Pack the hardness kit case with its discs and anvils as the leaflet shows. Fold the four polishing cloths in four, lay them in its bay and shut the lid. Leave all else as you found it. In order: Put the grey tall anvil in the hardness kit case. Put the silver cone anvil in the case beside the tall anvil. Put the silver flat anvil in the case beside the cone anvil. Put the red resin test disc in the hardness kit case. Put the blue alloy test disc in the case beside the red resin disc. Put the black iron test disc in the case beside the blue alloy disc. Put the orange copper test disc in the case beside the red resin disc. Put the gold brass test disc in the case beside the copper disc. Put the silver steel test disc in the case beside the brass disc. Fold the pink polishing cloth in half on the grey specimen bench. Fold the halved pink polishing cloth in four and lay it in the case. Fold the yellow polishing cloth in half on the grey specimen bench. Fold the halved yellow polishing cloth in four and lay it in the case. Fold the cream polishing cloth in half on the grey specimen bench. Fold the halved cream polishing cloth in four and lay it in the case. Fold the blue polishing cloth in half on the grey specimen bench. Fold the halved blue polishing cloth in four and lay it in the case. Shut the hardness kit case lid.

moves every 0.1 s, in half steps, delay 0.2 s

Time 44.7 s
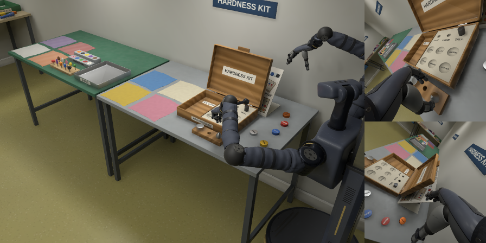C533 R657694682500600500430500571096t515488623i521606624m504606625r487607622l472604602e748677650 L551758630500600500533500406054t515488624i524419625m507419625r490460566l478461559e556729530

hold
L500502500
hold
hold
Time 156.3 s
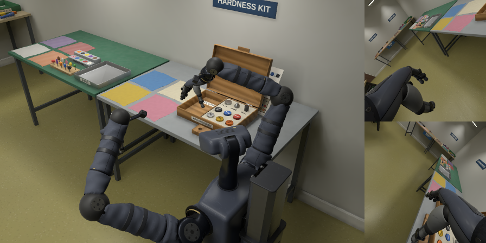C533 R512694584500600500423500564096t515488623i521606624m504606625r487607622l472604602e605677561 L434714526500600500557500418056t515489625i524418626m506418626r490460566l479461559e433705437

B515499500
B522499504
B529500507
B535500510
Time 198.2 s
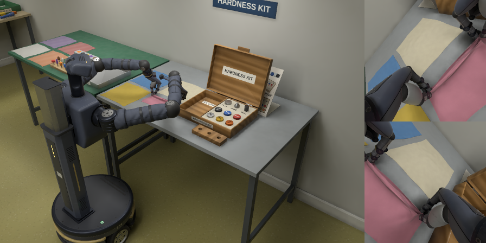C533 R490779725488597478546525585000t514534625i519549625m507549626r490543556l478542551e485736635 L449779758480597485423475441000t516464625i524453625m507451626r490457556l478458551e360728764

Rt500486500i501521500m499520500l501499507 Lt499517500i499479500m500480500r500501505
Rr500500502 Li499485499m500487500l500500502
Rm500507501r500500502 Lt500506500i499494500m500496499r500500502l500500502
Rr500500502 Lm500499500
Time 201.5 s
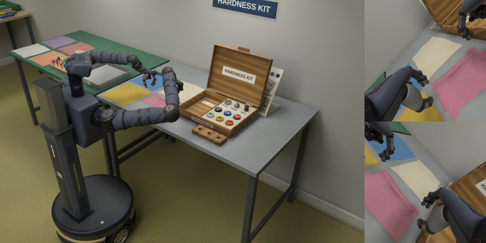C533 R485759718500600500542500591035t515521624i524571626m506572626r490540566l479540559e485733619 L442759753499600500420499439034t515478624i523428626m506428625r490459566l479461560e346716767

hold
hold
hold
B500500499
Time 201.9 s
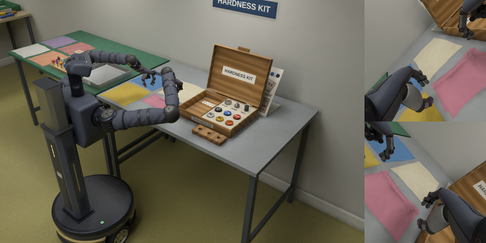C533 R485758718500600500542500591035t515521624i524571626m506572626r490540566l479540559e485733619 L442759753500600500421500439034t515478624i523428626m506428625r490459566l479461560e346716767

R499500502500498500500 L498500501 B500500498
R499500504 B500500496
R496500505 L497500503500498500500 B500500495
R496500505e499492504 L496500505 B500500494
R496500507500498500500 L494498507500498500500 B500500493
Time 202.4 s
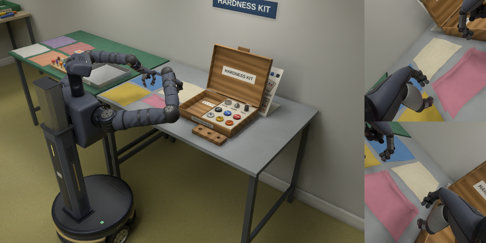C533 R485758718500600500542500591035t515521624i524571626m506572626r490540566l479540559e485733619 L442759753500600500420500440034t515478624i523428626m506428625r490459566l479461560e347716767

R495500509 L491498508500498500500 B500500492
R494500513500498500500 L490500507500498500500 B500500491
R494498515500496500500 L487500509500496500500 B500500489
R491498516 L486500513500496500500 B500500488
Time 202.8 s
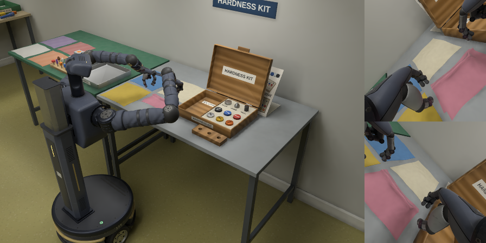C533 R486759717500600500543500590035t515521624i524571626m506572626r490540566l479540559e484732617 L443759752500600500420500440034t515478624i523428626m506428625r490459566l479461560e348716767

R489500518500496500500 L486500513500496500500 B500500487
R490500522500496500500 L483500516500496500500 B500500486
R488500526500494500500 L480500517500496500500 B500500485
R486500527500494500500 L480500517500494500500 B500500485
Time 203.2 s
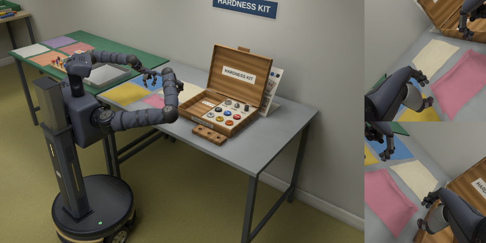C533 R486758715500600500543500590035t515521624i524571626m506572626r490540566l479540559e483732616 L444759751500600500419500441034t515478624i523428626m506428625r490459566l479461560e349716769

R486500527500494500500 L480498519500494500500e480494505 B500500484
R485500529500494500500 L477498521500494500500 B500500482
R485500529500494500500 L476500520500494500500 B500500481
R483500530500494500500 L475500522500494500500 B500500480
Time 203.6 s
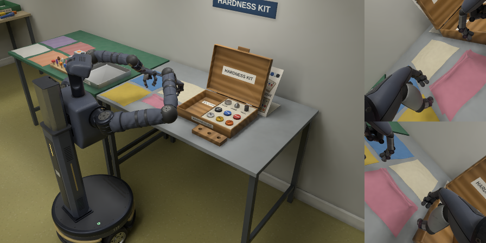C533 R487758715500600500544500590035t515521624i524571626m506572626r490540566l479540559e482731615 L445759751500600500419500441034t515478624i523428626m506428625r490459566l479461560e351716770

R482500534502494501500e499490525 L474500524500492500500 B500500480
R481500536502492499500 L472500525499492502500 B500500479
R481498538501492498500 L471500527499492502500 B500500479
R480500540500492500500 L471500527500492500500 B500500478
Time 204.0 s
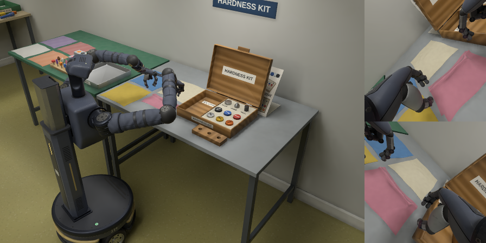C533 R487759713500600500545500589035t515521624i524571626m506572626r490540566l479540559e480730613 L446759750501600500419501442034t515478624i523428626m506428625r490459566l479461560e353717773

R480500540500492500500 L469500529500492500500 B500500477
R480500540500492500500 L469498529500492500500 B500500477
R480498542500490500500 L469498529500492500500e466496509 B500500477
R479500544500490500500 L466500530500490500500 B500500476
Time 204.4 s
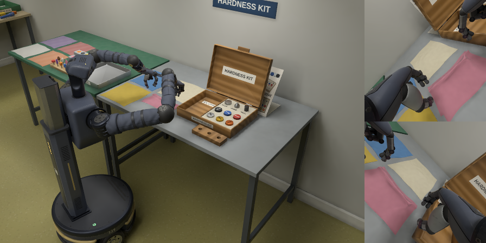C533 R488759713500600500545500589035t515521624i524571626m506572626r490540566l479540559e478729612 L446759750500600500418500442034t515478624i523428626m506428625r490459566l479461560e355718775

R477500543500490500500 L466500530500490500500 B500500475
R479500544500492500500 L466500532502490501500 B500500475
R479500546502492501500e497492539 L466500532502490501500 B500500475
R476500547502490501500 L466500532500490500500 B500500475
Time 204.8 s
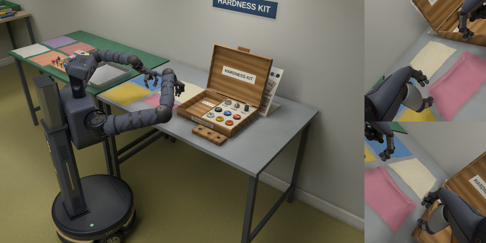C533 R488758712500600500545500589035t515521624i524571626m506572626r490540566l479540559e475729612 L447759749501600500418500443034t515478624i523428626m506428625r490459566l479461560e357718777

R477500545500490500500 L464500531499490502500 B500500476
R476500547500490500500 L463500533499490502500 B500500476
R478500548500490500500 L465500534500490500500 B500500475
R479500546500490500500 L466500532500492500500 B500500475
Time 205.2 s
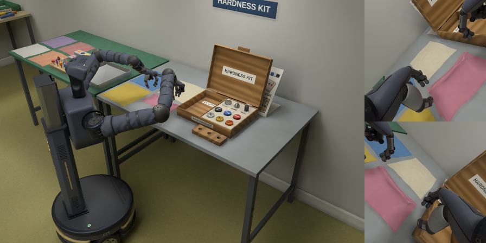C533 R488759712500600500546500589035t515521624i524571626m506572626r490540566l479540559e472728612 L447759749500600500418500443034t515478624i523428626m506428625r490459566l479461560e359719780

R479500546501490498500 L466498532500492500500 B500500476
R477498545501490498500 L466498532500490500500 B500500476
R477498545500490500500 L466500532500490500500 B500500476
R479500546502492501500e493494540 L466500532500490500500e462504510 B500500477
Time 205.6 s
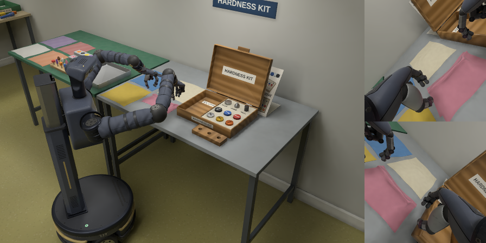C533 R488759712500600500546500589035t515521624i524571626m506572626r490540566l479540559e468728612 L447759749500600500418500443034t515478624i523428626m506428625r490459566l479461560e361721782

R479500544502492501500 L466500532500490500500 B500500477
R479498544500490500500 L466500532500490500500 B500500478
R479500544500490500500 L468500531499492502500 B500500478
R480500542500492500500 L469500529499492502500 B500500479
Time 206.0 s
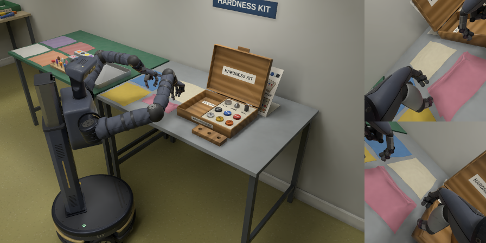C533 R488759712500600500546500589035t515521624i524571626m506572626r490540566l479540559e465727613 L447759749501600500418500443034t515478624i523428626m506428625r490459566l479461560e362723784

R480500540500492500500 L470500527502492501500 B500500479
R481500538500492500500 L470498527502492501500 B500500480
R481500538501492498500 L471500527500492500500 B500500481
R481500538501492498500 L471500527500492500500 B500500483
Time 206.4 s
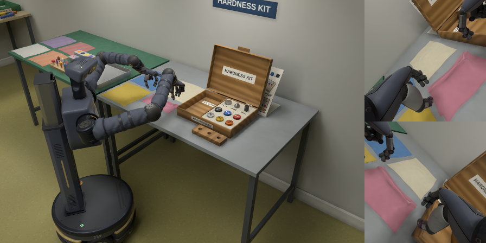C533 R488758712500600500545500589035t515521624i524571626m506572626r490540566l479540559e461728614 L447759749500600500418500443034t515478624i523428626m506428625r490459566l479461560e364726785

R481500536500492500500 L474500526500492500500 B500500483
R484500535502494501500 L474500524500492500500 B500500484
R485500531502494501500e492494527 L475500522500494500500 B500500485
R485500529500494500500 L477498521500494500500 B500500486
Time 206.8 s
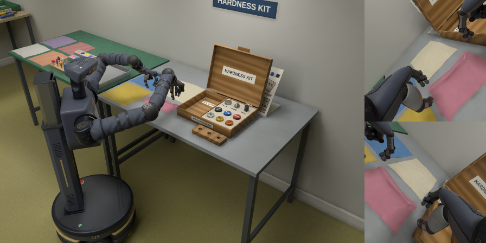C533 R487759713500600500545500589035t515521624i524571626m506572626r490540566l479540559e458728616 L446759750500600500418500442034t515478624i523428626m506428625r490459566l479461560e364729786

R485498529500494500500 L478498519500494500500 B500500487
R487500525500494500500 L480500517499494502500 B500500488
R489500524500494500500 L482500518499494502500 B500500489
R490500522500496500500 L483500516500496500500 B500500490
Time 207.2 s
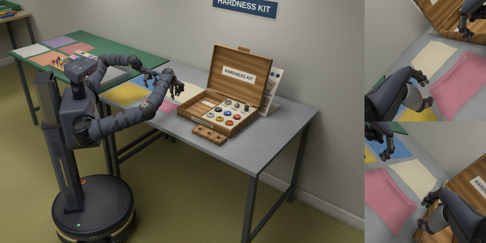C533 R487758714500600500545500589035t515521624i524571626m506572626r490540566l479540559e454728617 L445759750501600500419501442034t515478624i523428626m506428625r490459566l479461560e365732786

R488500521500496500500 L484500514502496501500 B500500492
R491498518500496500500 L486500513502496501500 B500500493
R493500517 L488500511500496500500 B500500494
R494500513500498500500 L489500509 B500500495
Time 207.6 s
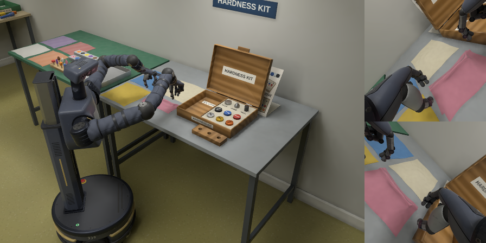C533 R487759715500600500544500590035t515521624i524571626m506572626r490540566l479540559e452728619 L445759751500600500419500441034t515478624i523428626m506428625r490459566l479461560e365734787

R493500510501496498500 L490500507500498500500 B500500497
R493500509 L492498506500498500500 B500500498
R495500511500498500500 L491498508500498500500
R492500512 L487500509500496500500
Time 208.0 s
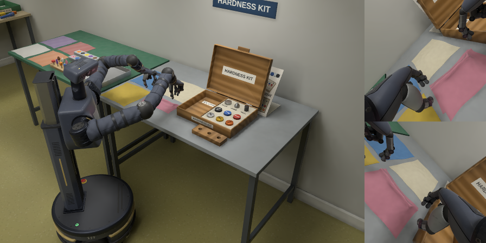C533 R486759716500600500543500590035t515521624i524571626m506572626r490540566l479540559e451728620 L444759752500600500419500441034t515478624i523428626m506428625r490459566l479461560e365735787

R487500511500498500500 L486500506 B503500500
R486498504 L487500501 B506500500
R488500499 L487500496 B508500501
R485502496 L484500498 B509500501
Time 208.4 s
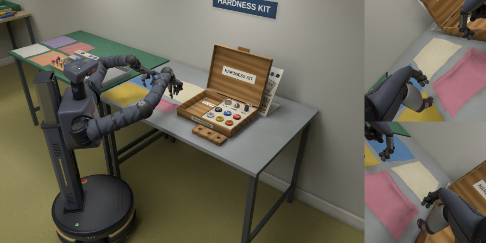C533 R485759718501600500542500591035t515521624i524571626m506572626r490540566l479540559e451728622 L442759753500600500421500439034t515478624i523428626m506428625r490459566l479461560e363736787

R478500496 L478498498 B510500500
R474498495 L474500497 B512500500
R473500494e502490486 L473500494 B514500500
R472500496e500486485 L473500494 B515500500
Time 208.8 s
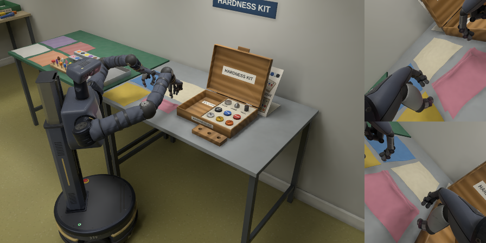C533 R485759718501600500542500591035t515521624i524571626m506572626r490540566l479540559e455728620 L442759753500600500421500439034t515478624i523428626m506428625r490459566l479461560e364738788

R470500496 L472500496 B515500500
R468498495 L470500496 B515500500
R468500495 L468500495 B516500500
R470500496 L468500495 B516500500
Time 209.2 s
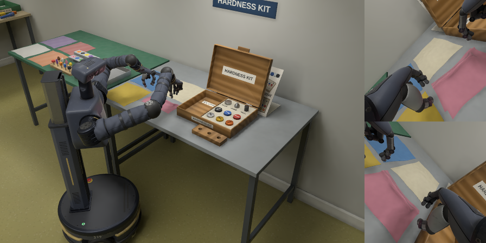C533 R485759718501600500542500591035t515521624i524571626m506572626r490540566l479540559e462726618 L442759753500600500421500439034t515478624i523428626m506428625r490459566l479461560e367740789

R472500496 L472500496 B515500500
R472500496 L472500496 B514500500
R474498497 L474498497 B513500500
R478498496 L478498496 B511500500
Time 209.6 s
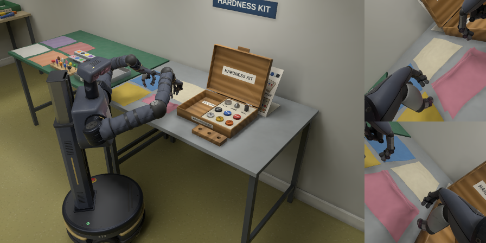C533 R485759718501600500542500591035t515521624i524571626m506572626r490540566l479540559e470725617 L442759753500600500421500439034t515478624i523428626m506428625r490459566l479461560e370743791

R480500496 L482500497 B509500500
R482500497 L484500498 B508500500
R488498499 L486500498 B506500500
R494500498 L492500498 B504500500
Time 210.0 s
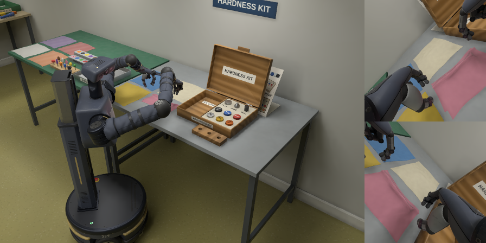C533 R485759718501600500542500591035t515521624i524571626m506572626r490540566l479540559e474724616 L442759753500600500421500439034t515478624i523428626m506428625r490459566l479461560e371744791

R496500499 L496500499
hold
hold
Lt500501500
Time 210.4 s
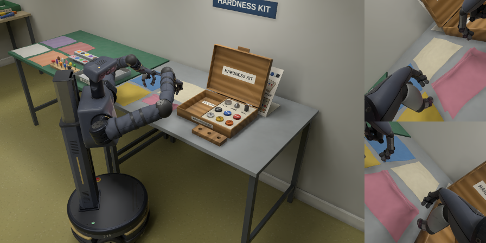C533 R485759718501600500542500591035t515521624i524571626m506572626r490540566l479540559e476724616 L442759753500600500421500439034t515478624i523428626m506428625r490459566l479461560e372745791

Lt500506501i500492501m499508496
Lt500518502i497480502m499519482
Lt500524501i495473500m499526464
Lt500524498i494476496m501518457
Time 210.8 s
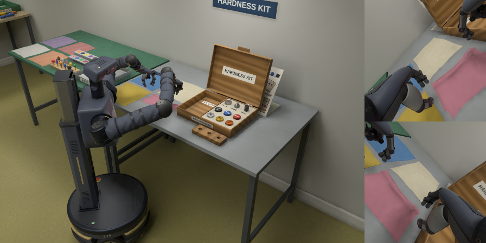C533 R485759718501600500542500591035t515521624i524571626m506572626r490540566l479540559e476724616 L442759753500600500421500439041t515485626i523418628m506438618r490459566l479461560e372745791

Lt500518497i495486496
Lm501502489
Lm500500496
Li499500500
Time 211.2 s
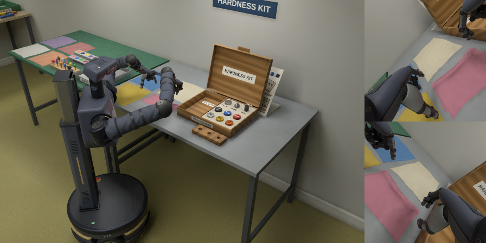C533 R485759718501600500542500591035t515521624i524571626m506572626r490540566l479540559e476724616 L442759753500600500421500439069t515510624i516395624m506456577r490459566l479461560e372745791

hold
Rt500497501i499505501m500496497
Rt500487502i497517502m499483486
Rt500475501i494527500m499474469
Rt500472498i493524497m500478461
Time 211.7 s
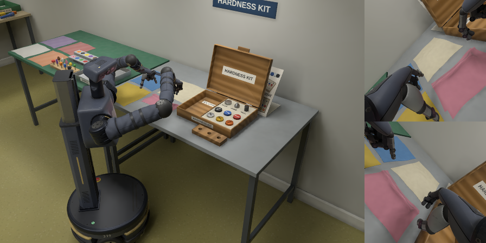C533 R485759718501600500542500591038t515519625i523575627m506569623r490540566l479540559e476724616 L442759753500600500421500439072t515512623i515394624m506456574r490459566l479461560e372745791

Rt500480497i494517496m501490470
Rm501498481
Ri499504499
Rm500500495
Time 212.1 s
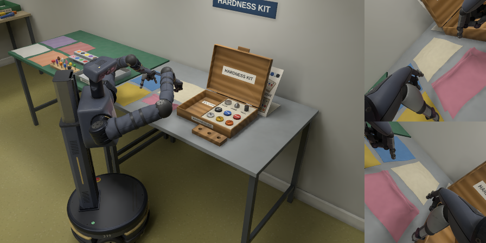C533 R485759718501600500542500591069t515490624i516604624m506543581r490540566l479540559e476724616 L442759753500600500421500439072t515512623i515394624m506456574r490459566l479461560e372745791

hold
R501500498 L501500498
R501500496 B501500502
L501500498 B501500504
R501500496500502500500 L501500498500502500500 B501500505
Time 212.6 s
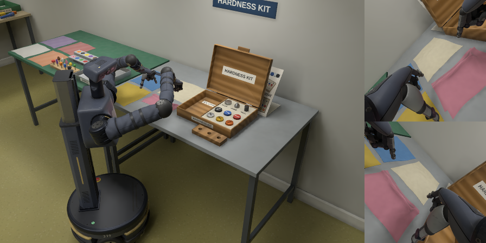C533 R485759718501600500542500591072t515488623i515606624m506543574r490540566l479540559e476724616 L442759753500600500421500439072t515512623i515394624m506456574r490459566l479461560e372745791

R499500496 L501500496 B501500506
R500498492500502500500 L504498495 B501500508
R503500490500502500500 L506498493500502500500 B501500510
R503500488500502500500 L507500491500504500500 B502500511
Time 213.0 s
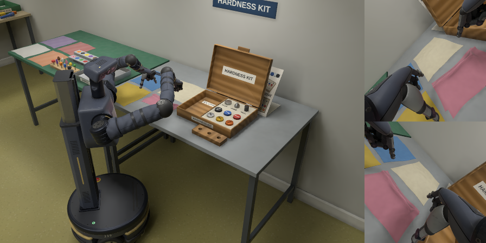C533 R485759719501600500541500591072t515488623i515606624m506543574r490540566l479540559e477724617 L442759754500600500421500439072t515512623i515394624m506456574r490459566l479461560e371745791

R502500486500504500500 L509500490500504500500 B502500511
R505500483500504500500 L512500489500504500500 B502500512
R507500481500504500500 L512500489500504500500 B502500514
R505500481500504500500 L512500487500504500500 B502500515
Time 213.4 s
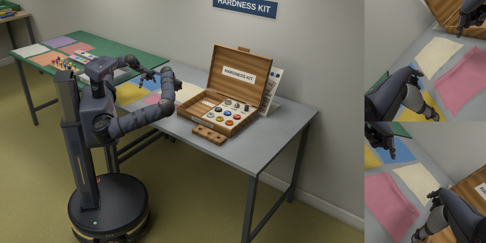C533 R484759720501600500540500591072t515488623i515606624m506543574r490540566l479540559e480723618 L441759754500600500422500438072t515512623i515394624m506456574r490459566l479461560e369743792

R506500479500506500500 L514500487500506500500 B503500516
R509500476500506500500 L515498485500506500500 B503500517
R510500474500506500500 L517498484500506500500 B503500519
R510500472500506500500 L518500482500506500500 B503500519
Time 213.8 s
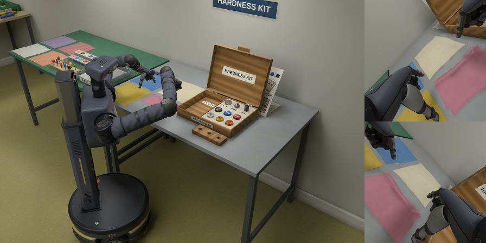C533 R483759721501600500540499592072t515488623i515606624m506543574r490540566l479540559e482723619 L440759755500600500422500437072t515512623i515394624m506456574r490459566l479461560e367741792

R508498471500508500500 L518500480500508500500 B503500520
R511500470500508500500 L520500481500508500500 B503500520
R511500468500508500500e502492470 L520500481500508500500 B504500521
R514500466498508499500 L523500479501508498500 B504500522
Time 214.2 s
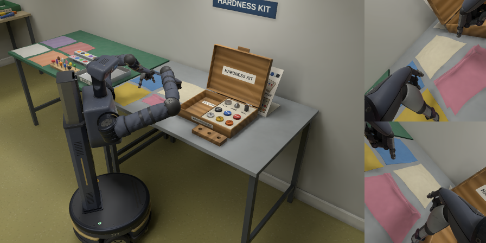C533 R483758721501600501539499592072t515488623i515606624m506543574r490540566l479540559e487723620 L439759755500600500422500437072t515512623i515394624m506456574r490459566l479461560e365738792

R514498466498508501500 L523500477501508498500 B504500523
R512498466499508502500 L523500477500508500500 B504500524
R512498464500508500500 L523498477500508500500 B504500524
R513500462500510500500 L526498476500510500500 B504500524
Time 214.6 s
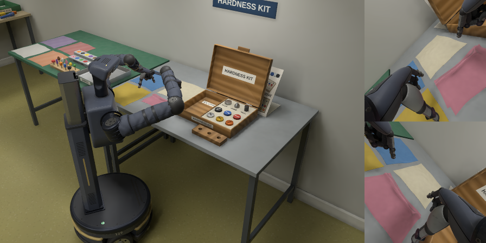C533 R483759722501600500539500592072t515488623i515606624m506543574r490540566l479540559e491722621 L439759756500600501423501436072t515512623i515394624m506456574r490459566l479461560e362735792

R513500462500510500500 L526500476498510499500 B504500524
R515500461500510500500 L526500476498510499500e525482499 B504500524
R515500461500510500500 L526500476500510500500e527480499 B504500525
R515500461500508500500 L526500474500510500500e532480499 B504500525
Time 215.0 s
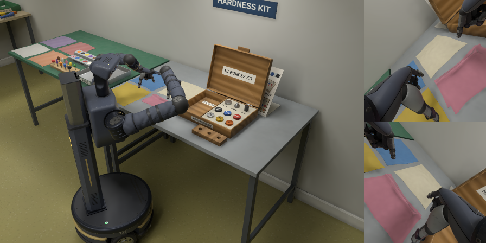C533 R482758722501600500538500592072t515488623i515606624m506543574r490540566l479540559e497722623 L438759756500600500423500436072t515512623i515394624m506456574r490459566l479461560e360732792

R515500463500508500500 L528500475500510500500 B504500525
R515500461498510499500 L527500477500510500500 B504500524
R515500461498510499500 L527500477500510500500 B504500524
R515500461500510500500 L526500474501510498500 B504500524
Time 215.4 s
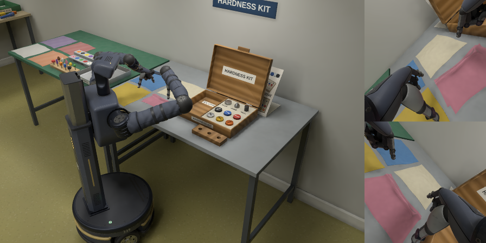C533 R482758722501600501538499593072t515488623i515606624m506543574r490540566l479540559e502722624 L438759756500600500423500436072t515512623i515394624m506456574r490459566l479461560e358728791

R515500461500510500500e501494461 L526498474501508498500 B504500524
R515498463500510500500 L526498476500508500500 B504500524
R515498463500510500500 L525500478500510500500 B504500523
R515500463500508500500 L525500478500510500500 B503500522
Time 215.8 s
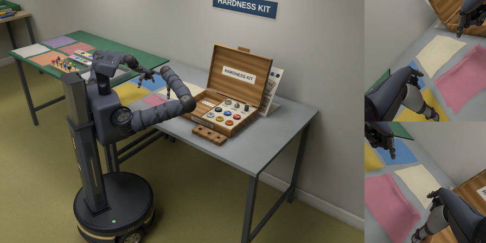C533 R483759722501600500538499592072t515488623i515606624m506543574r490540566l479540559e506722626 L438759756500600501423501436072t515512623i515394624m506456574r490459566l479461560e357725790

R514500465500508500500 L527500477500510500500 B503500521
R512500464498508499500 L526500476500508500500 B504500521
R514500466498508499500 L523500479500508500500e524484496 B504500520
R515500469499508502500 L524500482498508499500 B503500520
